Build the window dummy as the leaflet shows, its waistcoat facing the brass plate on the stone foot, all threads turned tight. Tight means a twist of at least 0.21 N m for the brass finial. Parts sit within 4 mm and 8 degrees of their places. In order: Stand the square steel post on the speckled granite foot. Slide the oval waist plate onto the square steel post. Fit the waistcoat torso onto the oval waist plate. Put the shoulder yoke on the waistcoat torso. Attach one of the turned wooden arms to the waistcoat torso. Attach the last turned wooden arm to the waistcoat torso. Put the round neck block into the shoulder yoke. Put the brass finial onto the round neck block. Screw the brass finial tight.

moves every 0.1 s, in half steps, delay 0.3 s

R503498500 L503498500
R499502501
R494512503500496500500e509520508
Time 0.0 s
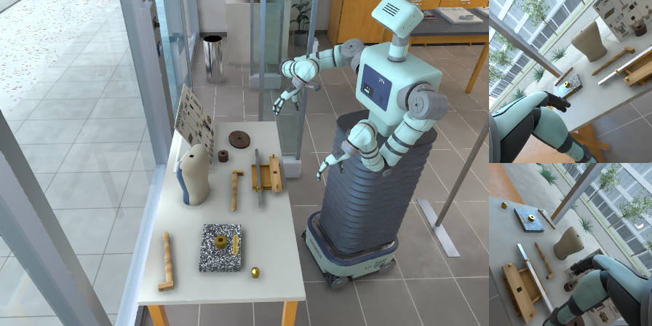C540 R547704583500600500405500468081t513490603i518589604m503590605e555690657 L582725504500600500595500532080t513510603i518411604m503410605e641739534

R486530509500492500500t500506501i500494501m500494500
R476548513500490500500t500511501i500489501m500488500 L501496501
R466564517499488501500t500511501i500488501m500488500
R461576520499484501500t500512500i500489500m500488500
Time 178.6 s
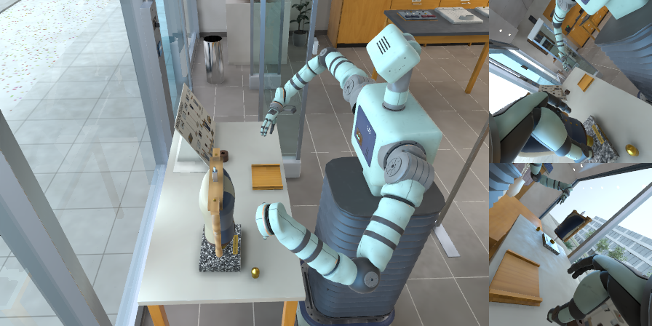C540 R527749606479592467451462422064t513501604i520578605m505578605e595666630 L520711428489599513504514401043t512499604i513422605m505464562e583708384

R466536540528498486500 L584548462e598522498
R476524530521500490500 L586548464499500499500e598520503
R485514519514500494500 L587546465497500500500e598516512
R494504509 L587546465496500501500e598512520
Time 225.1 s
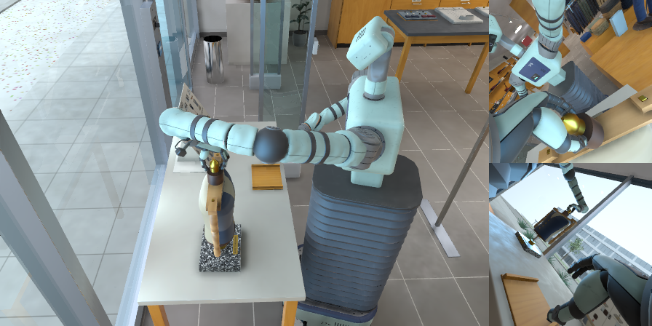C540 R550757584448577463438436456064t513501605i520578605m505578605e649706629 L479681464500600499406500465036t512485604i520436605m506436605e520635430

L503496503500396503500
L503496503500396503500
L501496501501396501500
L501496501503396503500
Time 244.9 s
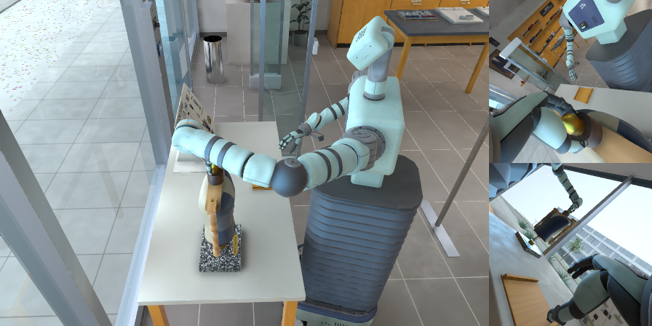C540 R550756583448577463438436456064t513501605i520578605m505578605e649706629 L479682464500600499469499405036t513485604i520436606m506436606e530643410

L503496503500396503500
L501494504503420503500
L501496504503462503500
L501498501
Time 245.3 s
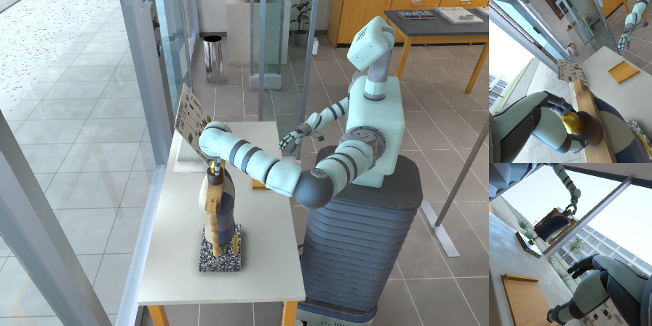C540 R550756583448577463438436456064t513501605i520578605m505578605e649706629 L479682463501600498546498411036t513485604i520436606m506436606e543642399

hold
Lt500495500i500507500m500506500
hold
Lt500495500i500507499
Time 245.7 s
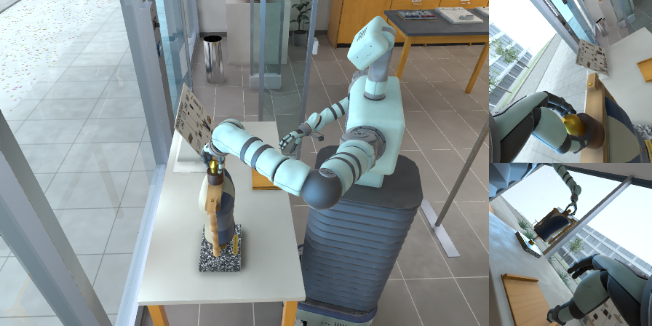C540 R550757584448577463437436456064t513501605i520578605m505578605e649706629 L479682464500600500568500426036t513485604i520436606m506436606e547640396

Lt500496500i500507499m500506499
Lt500496500i500507500m500506500
Lt500496500i500501500
Lt500499500i500501500m499500500
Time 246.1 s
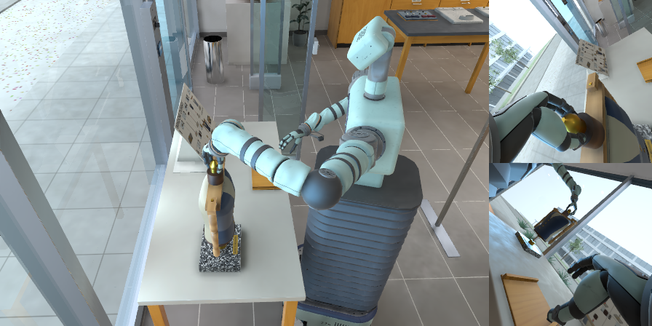C540 R550757584448577463438436456064t513501605i520578605m505578605e649706629 L479682464500600500568500426025t513481604i520444605m506443605e547640396

Lt500492498i499503498m500502498
Lt501486496i499507498m499506497
Lt502482494i498509497m500508496
L504496499500524500500t502483495
L504496499500564500500i499510497m500509496
L501496499500594500500i499510497m500509497
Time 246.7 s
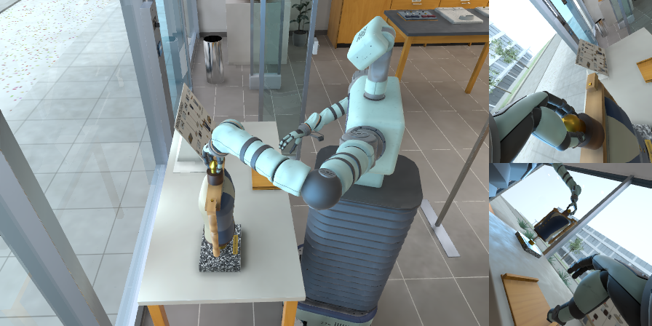C540 R550757584448577463437436456064t513501605i520578605m505578605e649706629 L479682464500600500568500426020t513478604i520446605m505445605e547640396

L501496499500604500500t500484495e448508536
L501496499500606500500
L503496500500604500500
L503496500500604500500
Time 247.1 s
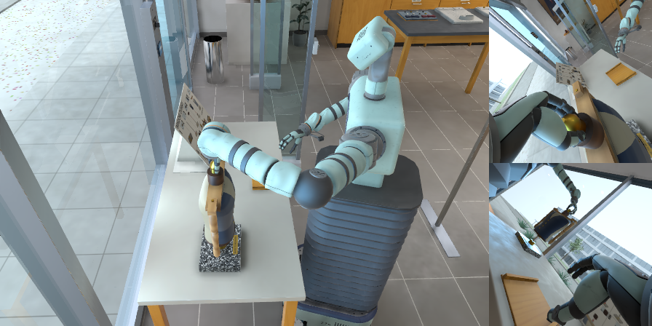C540 R550757584448577463437436456064t513501605i520578605m505578605e649706629 L479682464500600500522500403019t514478604i520446605m506446605e542642399

L503496500499606501500
L503496500499606501500
L503496500499604501500
L503496500499604501500t499483495m499508497
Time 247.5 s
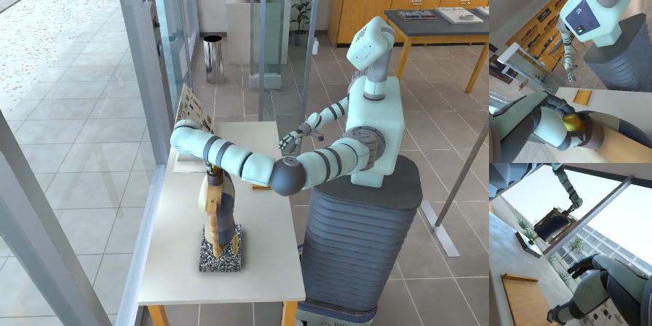C540 R550757584448577463437436456064t513501605i520578605m505578605e649706629 L479682464500600500446500416019t514478604i520446605m506446605e529643410

L503496500497604500500
L501496499497604500500
L500496497497606503500
L501496496497606503500
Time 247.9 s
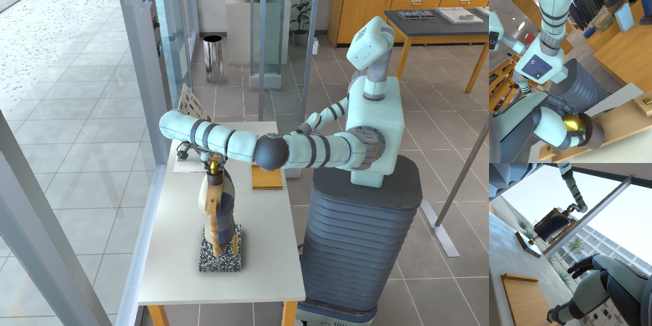C540 R550757584448577463437436456064t513501605i520578605m505578605e649706629 L479682464500600501402500479019t514478604i520447605m505446605e520638427

L503496494499606501500
L501496496499606501500
L501496496499606501500
L501496496499604501500
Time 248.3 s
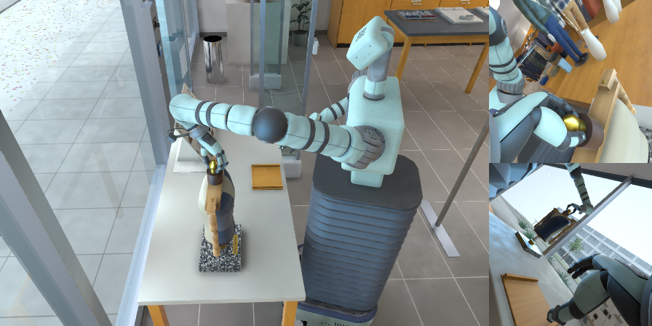C540 R550757584448577463438436456064t513501605i520578605m505578605e649706629 L479682464500600501416500554019t514478604i520447605m505446605e520627440

L501496499499602501500t498483495
L501496499500602500500
L501496499500604500500
L501496499501604501500
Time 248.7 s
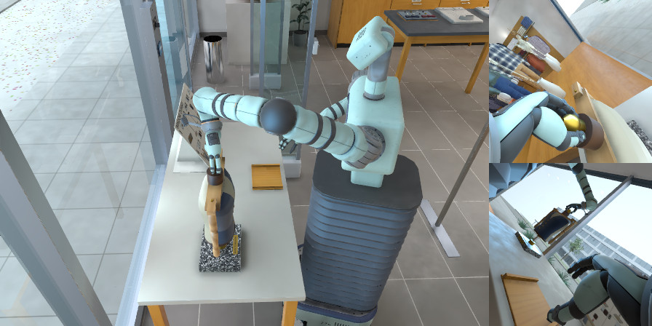C540 R550757584448577463438436456064t513501605i520578605m505578605e649706629 L479682464500600500481500598019t514478604i520447605m505446605e525620438

L501496499503602500500
L501496499501602499500
L503496497500602500500
L503496497501602501500
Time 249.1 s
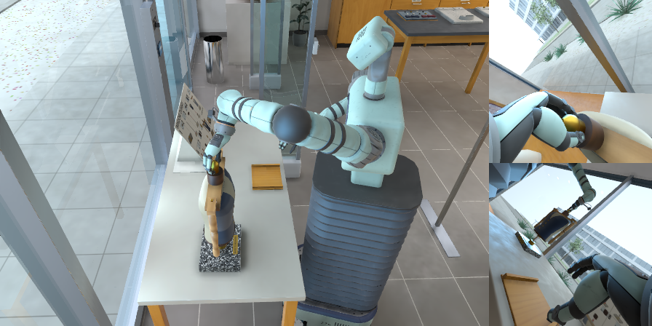C540 R550757584448577463438436456064t513501605i520578605m505578605e649706629 L478682464500600500564500577019t512478604i520447605m505446605e534618422

L501496499503602500500
L503496497501604499500
L503496497501604499500
L500494497503580500500
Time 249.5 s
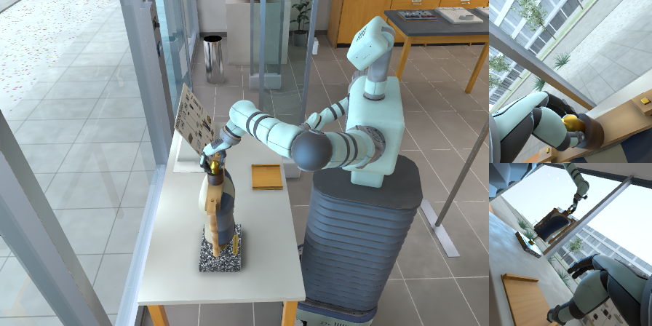C540 R550757584448577463438436456064t513501605i520578605m505578605e649706629 L479682464500600499598500518019t512478604i520447605m505446605e541623409

L500494497503536500500
L501494499503508500500
L501494499
hold
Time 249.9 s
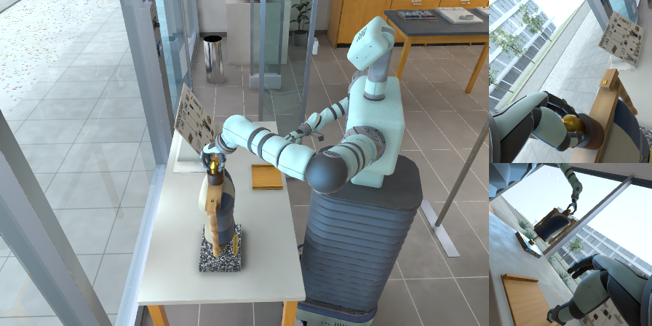C540 R550757583448577463437436456064t513501605i520578605m505578605e649706629 L479682464499600499589500454019t512478604i520447605m505446605e549630399

Lt500491498i499504499m500504498
Lt501500500i500501500m500501500
Lt500501500i500499500m500499500
Lt500502500i500498500m500498500
Lt499501500i500498500m500498500
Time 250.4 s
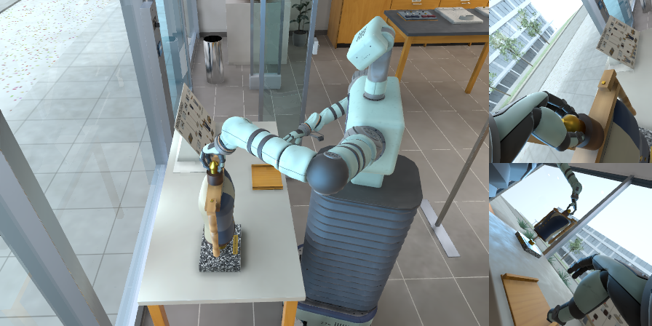C540 R550757584448577463438436456064t513501605i520578605m505578605e649706629 L479682464499600500589501454020t512479604i520447605m505445605e549631399

Lt500502500i500497500m500497500
Lt500506500i500492500m500493500
Lt500504500
hold
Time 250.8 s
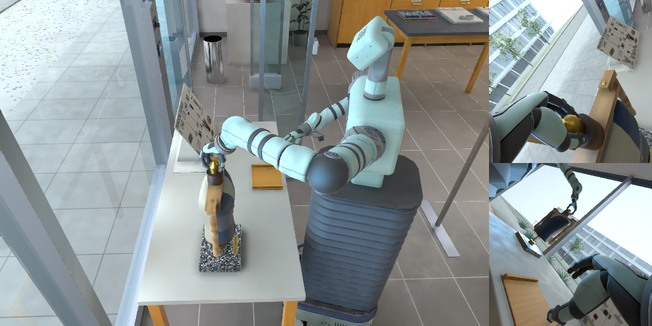C540 R550757584448577463438436456064t513501605i520578605m505578605e649706629 L479682464499600500589501454024t512481604i520445605m505443605e549631399

hold
Lt501500500
hold
L503498500
hold
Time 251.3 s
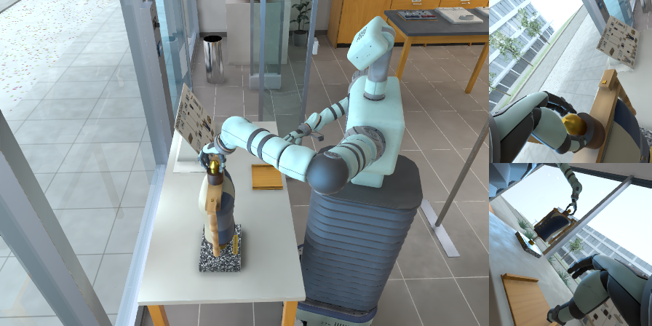C540 R550757584448577463438436456064t513501605i520578605m505578605e649706629 L479682464500600500589501454036t512485604i520437605m505436605e549631399

L501500499499476499500
L501500499499432499500
L501496501500402500500
L501494501499392501500e457460556
L501496501499390501500
L500496500499390501500
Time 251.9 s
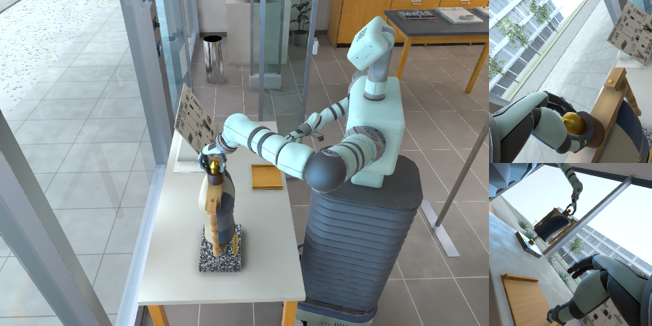C540 R550757583448577463437436456064t513501605i520578605m505578605e649706629 L479683464501600500597499476036t513485604i520437605m505436605e547629401

L501496499499390501500
L503496497497392500500
L504496499497392500500
L504498499500390500500
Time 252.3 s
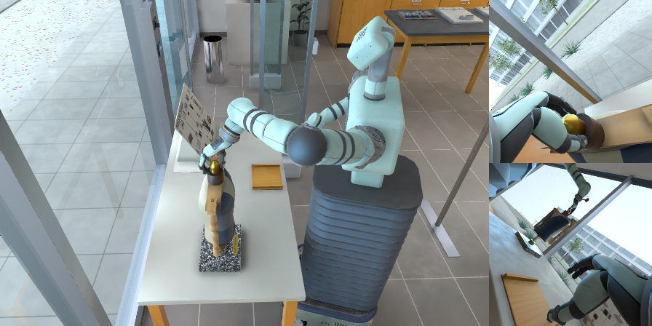C540 R550757584448577463437436456064t513501605i520578605m505578605e649706629 L478682464500600501584499554036t513485604i520437605m505436605e537621414

L504498499500392500500
L504498499499392499500
L504498499499392499500
L501496499500394500500
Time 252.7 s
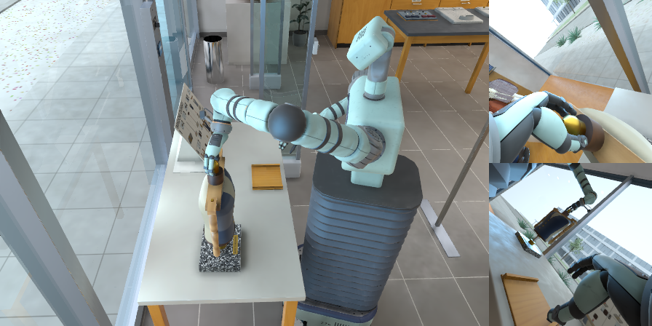C540 R550757584448577463437436456064t513501605i520578605m505578605e649706629 L478682464500600501517499599036t513485604i520437605m505436605e528619431

L503498497500394500500
L503498497500394500500
L503498497500394500500
L503498497500394500500
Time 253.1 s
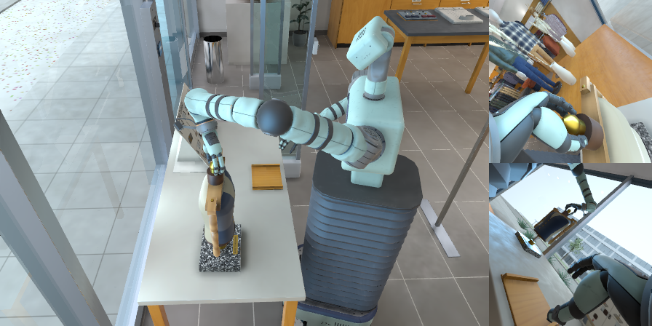C540 R550757584448577463437436456064t513501605i520578605m505578605e649706629 L479682464500600500439500579036t513485604i520437605m505436605e522622441

L503498497500394500500e502546441
L503498497500392500500
L504498499500392500500
L504498499501392501500
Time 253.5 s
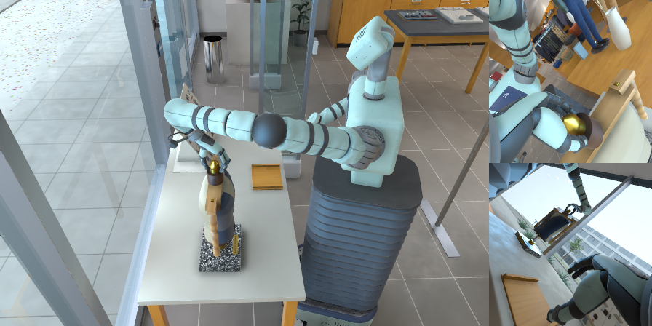C540 R550757584448577463438436456064t513501605i520578605m505578605e649706629 L479682464500600500400500509036t513485604i520437605m505436605e519631437

L503496500501408501500
L503496500501436501500
L501496501501466501500
L500496503501486501500
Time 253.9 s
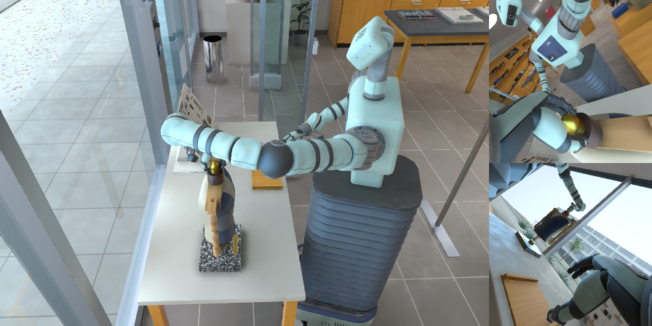C540 R550757584448577463438436456064t513501605i520578605m505578605e649706629 L479682464500600499425500434036t513485604i520437605m505436605e524640419

L501498501
L503498500
hold
hold
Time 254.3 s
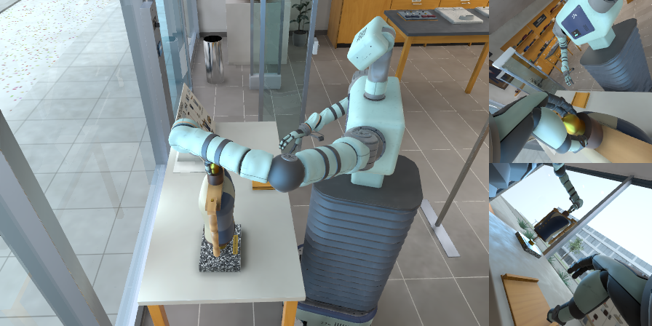C540 R550756584448577463438436456064t513501605i520578605m505578605e649706629 L479682464500600500450500413036t513485604i520437605m505436605e528642412

hold
hold
L501500501
hold
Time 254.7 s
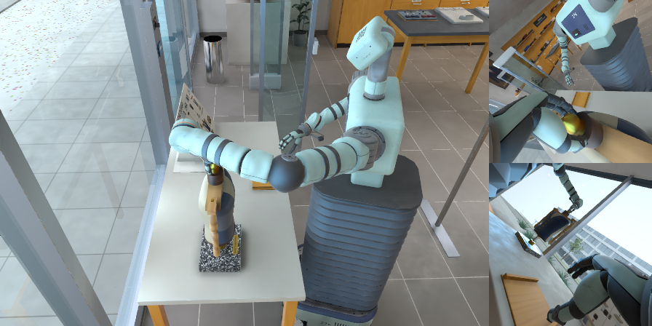C540 R550757584448577463438436456064t513501605i520578605m505578605e649706629 L479682464500600500450500413036t513485604i520437605m505436605e529642412

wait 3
L504496501t500497500i500503500m500503500
Lt500495500i500505500m500505500
Li500505500
Lt500496500i500505500m500505500
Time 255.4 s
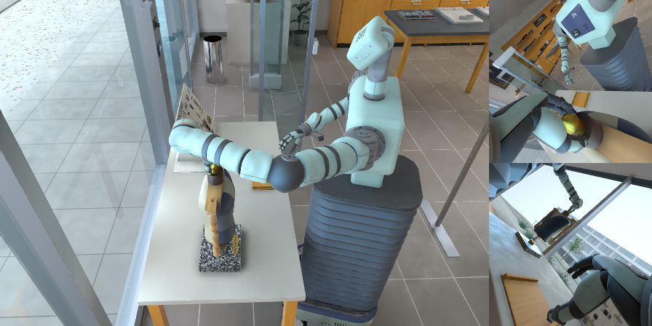C540 R550757584448577463438436456064t513501605i520578605m505578605e649706629 L479682464500600500450500413036t513485604i520437605m505436605e528642412

Lt500496500i500505500m500505500
Lt500496500i500505500m500505500
Lt500501500i500506500m500505500
Lt500495499i499503499m500502499
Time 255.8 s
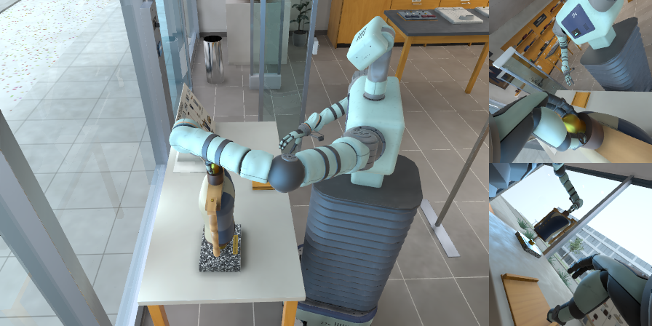C540 R550757584448577463438436456064t513501605i520578605m505578605e649706629 L479682464500600500450500413026t513480604i520442605m505441605e528642412

Lt501483496i498507498m500507497
Lt503472490i498510496m500510495
L503498500500508500500t503470488i498513495m500513494
L501498499500542500500t503471488i498515495m500515494
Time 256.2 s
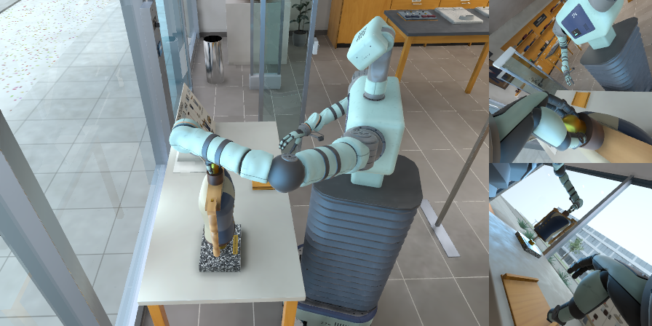C540 R550757584448577463438436456064t513501605i520578605m505578605e649706629 L479682464500600500450500413022t513481605i520447606m505446606e528642412

L501498499499578501500
L501498501499594501500
L501498501500598500500m498515493
L501498501500600500500
